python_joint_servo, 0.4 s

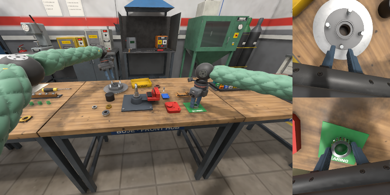R joints 100 68 -94 118 95 -92 22, 662 -368 23, -1 0 -100, 48 -88 0, 51. L joints 104 21 -109 47 -55 95 68, 1014 198 83, -22 -22 -95, -70 71 0, 30. Torso joints 478. Base. Head -6 31. Camera 153 -12 409, 85 -9 -53, -10 -99 0
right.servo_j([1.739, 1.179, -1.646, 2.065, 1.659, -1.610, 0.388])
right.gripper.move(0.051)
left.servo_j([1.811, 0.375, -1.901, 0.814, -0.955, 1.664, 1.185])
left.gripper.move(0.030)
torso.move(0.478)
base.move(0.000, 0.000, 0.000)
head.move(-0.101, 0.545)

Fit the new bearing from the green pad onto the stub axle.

right.servo_j([1.774, 1.126, -1.616, 2.050, 1.706, -1.654, 0.406])
right.gripper.move(0.041)
left.servo_j([1.811, 0.375, -1.901, 0.813, -0.955, 1.664, 1.184])
